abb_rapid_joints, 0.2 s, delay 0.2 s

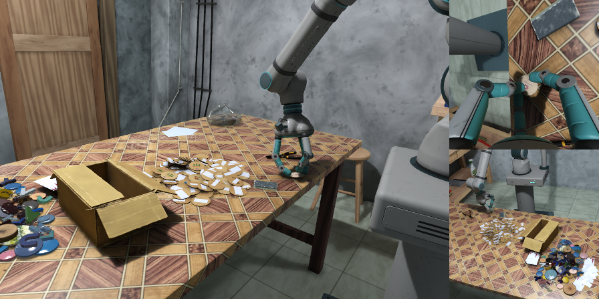R joints 20 24 27 94 7 55 11, 396 -183 24, -28 20 -94, 76 -55 -34, 26, tips 0 -9 167, 29 5 177, -29 1 176. Camera 136 779 412, 46 -83 -33, -86 -50 7
MoveAbsJ [20.3,23.7,27.1,93.5,6.6,55.2,11.1], vmax, fine, tool0;
g_MoveTo 25.7;
Set_thumb [0.0,-9.2,166.9];
Set_index [29.3,5.1,176.7];
Set_middle [-28.9,1.5,175.9];

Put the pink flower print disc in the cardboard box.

MoveAbsJ [20.3,23.4,27.0,93.7,6.6,55.5,11.1], vmax, fine, tool0;
g_MoveTo 16.4;
Set_thumb [0.0,-19.4,173.3];
Set_index [10.3,5.4,168.8];
Set_middle [-9.8,5.3,168.9];
